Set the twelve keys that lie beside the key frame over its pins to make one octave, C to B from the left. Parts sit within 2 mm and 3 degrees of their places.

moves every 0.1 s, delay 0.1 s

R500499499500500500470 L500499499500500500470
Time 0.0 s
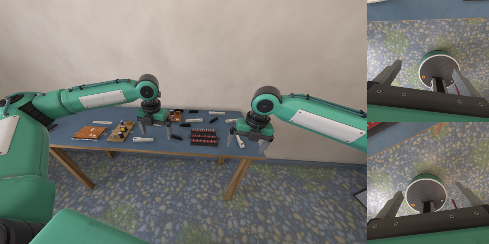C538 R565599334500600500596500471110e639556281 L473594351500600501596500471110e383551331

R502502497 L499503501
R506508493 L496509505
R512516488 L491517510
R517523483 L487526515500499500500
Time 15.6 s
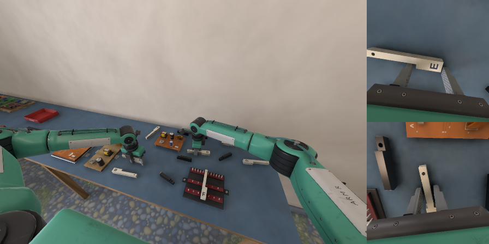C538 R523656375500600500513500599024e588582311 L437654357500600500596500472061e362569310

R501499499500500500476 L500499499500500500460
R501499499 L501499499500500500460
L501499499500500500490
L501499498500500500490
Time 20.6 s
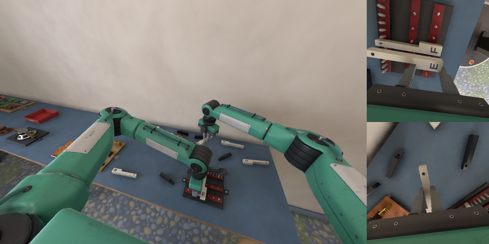C538 R538634381500600500563500423012e597574310 L517643316500600500471500404049e431575350

L500507499
L500508498
L501508498
L501507499
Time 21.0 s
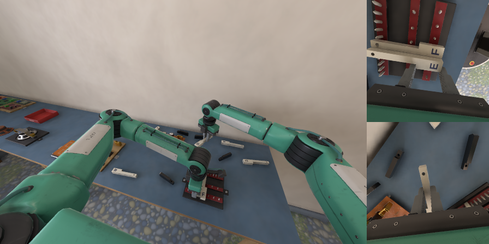C538 R538634381500600500563500423012e597574309 L517647316501600499471500404049e431577350

L501507499
L501506499
L500503499
hold
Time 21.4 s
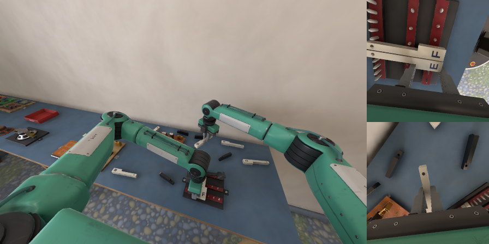C538 R538634381500600500563500423012e597574309 L517650316501600499471500404049e431580349

hold
L500500499500500501510
L501500499500500501505
hold
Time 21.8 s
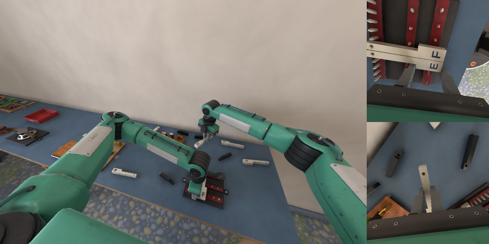C538 R538634381500600500563500423012e597574310 L517651316500600500471500404059e432580349

hold
L500499499
hold
hold
hold
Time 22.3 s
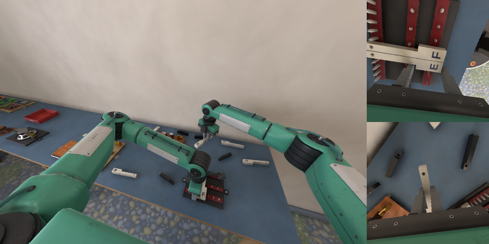C538 R538634381500600500563500423012e597574309 L517651316500600500471500404054e432580349

L500495499
L500489499
L500479499
L499469500500499500500
